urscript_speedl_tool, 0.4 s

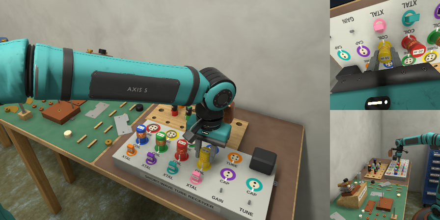R 110 512 472, 1 100 -1, -88 1 48, 31. Camera 598, -1 59 81, 100 1 0

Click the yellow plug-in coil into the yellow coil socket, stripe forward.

speedl(in_tool([-0.001, -0.001, -0.037, 0.00, 0.00, 0.00]), a=5)
rq_move(255)
